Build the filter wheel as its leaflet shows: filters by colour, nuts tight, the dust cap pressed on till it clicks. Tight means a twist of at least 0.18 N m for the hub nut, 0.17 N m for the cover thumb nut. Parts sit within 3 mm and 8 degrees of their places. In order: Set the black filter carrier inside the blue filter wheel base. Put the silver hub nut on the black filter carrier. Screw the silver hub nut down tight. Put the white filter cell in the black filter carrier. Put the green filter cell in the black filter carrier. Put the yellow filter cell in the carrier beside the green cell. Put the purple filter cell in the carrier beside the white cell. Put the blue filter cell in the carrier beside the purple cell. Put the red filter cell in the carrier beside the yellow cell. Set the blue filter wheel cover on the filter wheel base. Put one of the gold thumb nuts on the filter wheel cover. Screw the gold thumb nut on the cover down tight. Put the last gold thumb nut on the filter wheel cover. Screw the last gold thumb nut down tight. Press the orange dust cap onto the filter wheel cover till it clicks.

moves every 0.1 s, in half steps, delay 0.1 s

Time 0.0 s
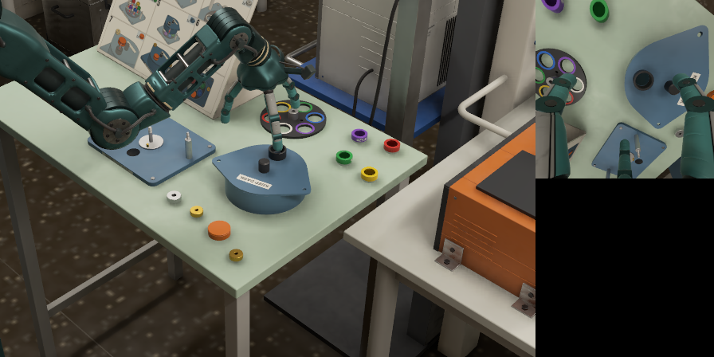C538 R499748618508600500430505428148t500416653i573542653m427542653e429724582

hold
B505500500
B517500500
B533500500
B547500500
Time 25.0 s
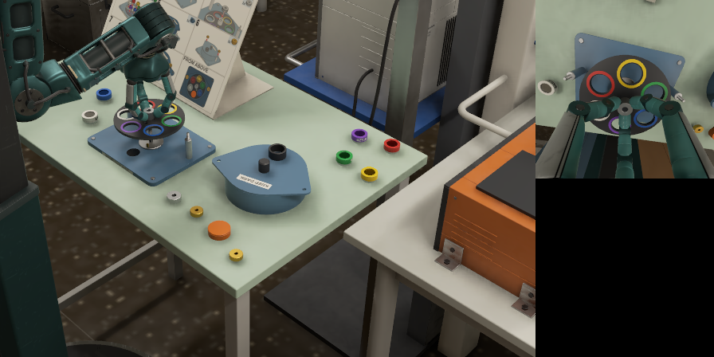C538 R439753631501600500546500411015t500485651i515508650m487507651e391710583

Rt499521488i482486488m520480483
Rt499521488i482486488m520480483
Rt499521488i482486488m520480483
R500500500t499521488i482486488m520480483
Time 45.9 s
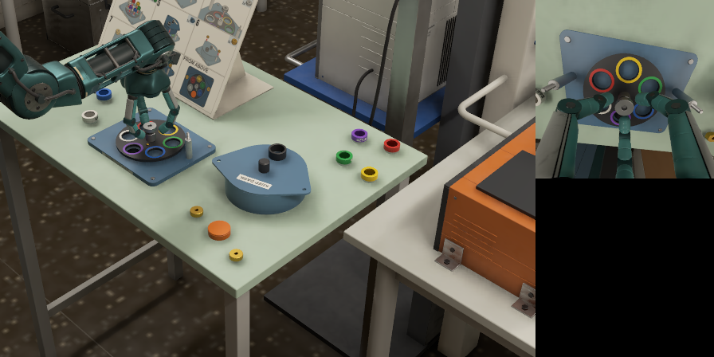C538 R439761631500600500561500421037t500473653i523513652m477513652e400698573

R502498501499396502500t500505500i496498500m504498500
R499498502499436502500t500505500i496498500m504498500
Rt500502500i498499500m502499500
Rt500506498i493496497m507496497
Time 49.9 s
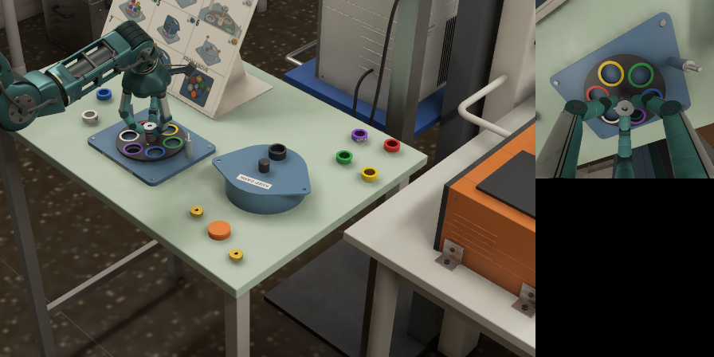C538 R439761631499600500463499407022t500480652i517510652m484509651e388705566

R501500498501532498500t500499500i501500500m499500500
hold
R499500497498498499500t500498500i501501500m499501500
R501500498498464499500t500498500i502501500m498501500
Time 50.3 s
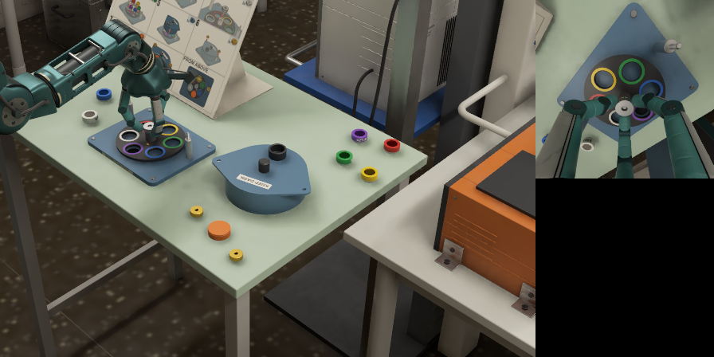C538 R439761631499600500451500413026t500478652i518511652m482510652e387705566

R500500500498422499500t500496500i504502500m496502500
R502500501500394500500t500495500i504503500m496503500
R502500501502386501500i504502500m496502500
R502500501502384501500
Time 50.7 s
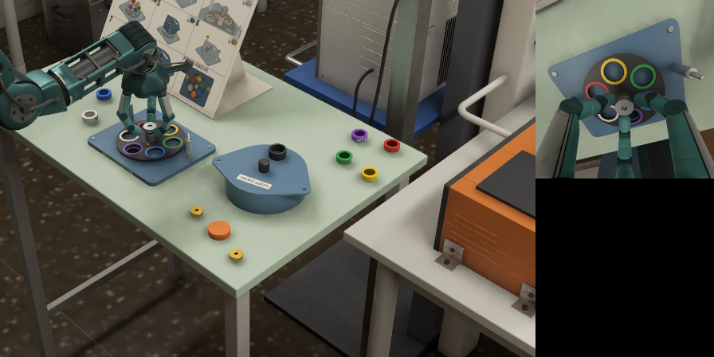C538 R439761631500600499515499401036t500473652i522513652m478513652e393703569

R502500501502384501500t500501500i499500500m500500501
R502498501499384502500t500505500i496498500m503498500
R500498500499386502500
R499498502499418502500t500505500i496498500m504498500
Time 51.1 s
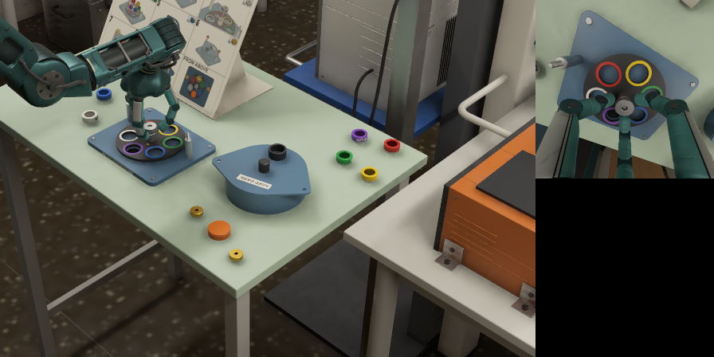C538 R439761631500600500583500444031t500476652i520512652m479512652e404694578

R500500500499462502500t500505500i496498500m504498500
R500500500m504498500
R501498498500502500500t500503498i496497498m504498498
R501498498500536500500t500506497i491495496m508496496
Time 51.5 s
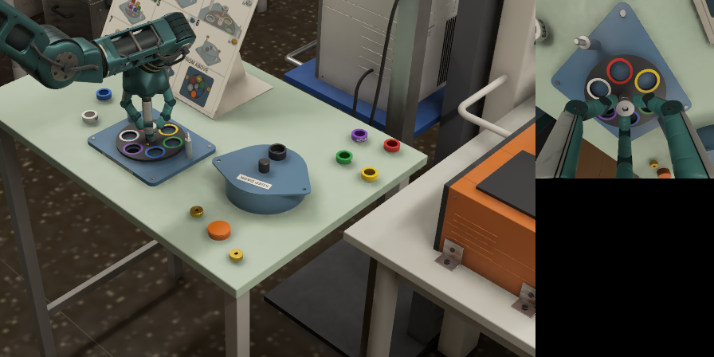C538 R439761631499600500591501459025t500480653i519511653m482510652e407692580

R501500498498580499500t500507497i490494495
R500500500498606499500t500507497
R498500499501614498500t500509496i489494494m509495495
R499500497501618498500t500510495i488493493m511494494
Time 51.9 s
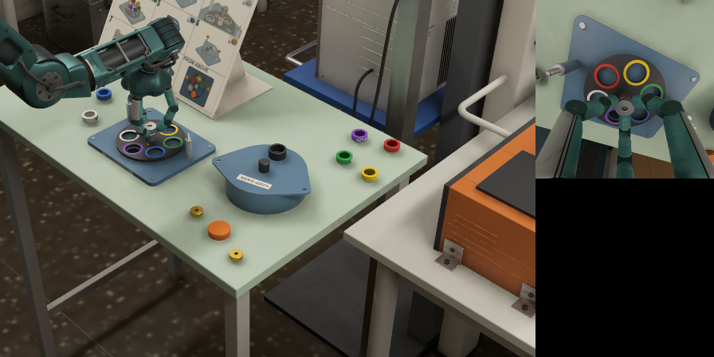C538 R439761631500600499546499411023t500480652i517510652m483510651e398700572

R499500497501616498500t500511495i487492493m512493494
R501500498501614498500t500512494i486491492m513493493
R499498497501612498500t500512495
R500498500501584498500t500506498i493496497m506496497
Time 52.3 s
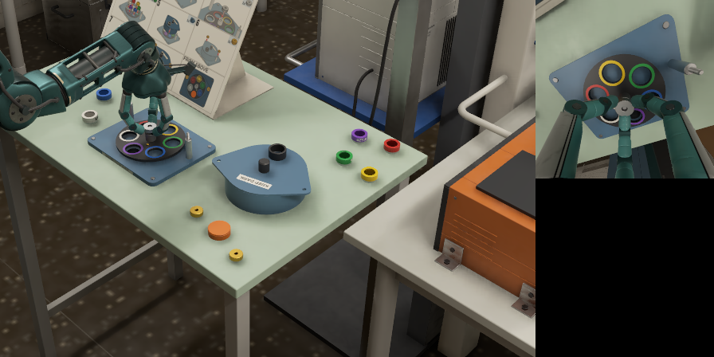C538 R439761631499600500466499406022t500480652i517510651m484509651e388705567

R500498500501540498500t500499500i501500500m499500500
hold
R501500498t500498500i501501500m499501500
R501500498498472499500t500498500i502501500m499501500
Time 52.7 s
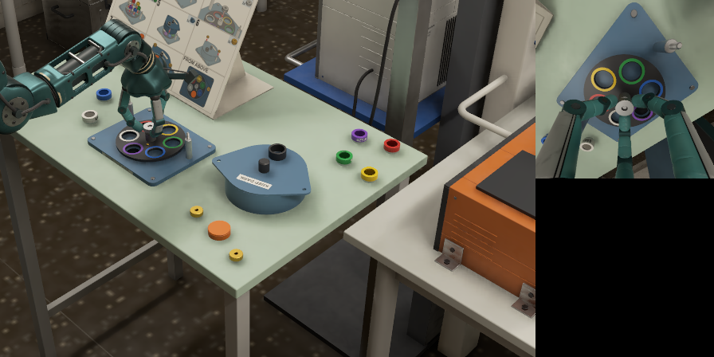C538 R439761631500600500450500413026t500478652i518511652m482510651e387705566

R501500498498430499500t500497500i503502500m497502500
R500500500500400500500t500496500
R502500501502388501500
R502500501502384501500i502501500m498501500
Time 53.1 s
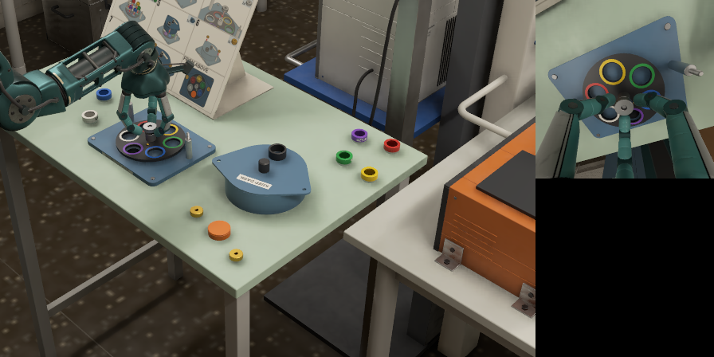C538 R439761631500600499510499401033t500474652i521512652m479512652e392703568

R502500501501382503500t500499500i502501500m498501500
R502500501499384502500t500504501i497498501m502499501
R502498501500384500500i497498501
R499498502499410502500t500505500i496498500
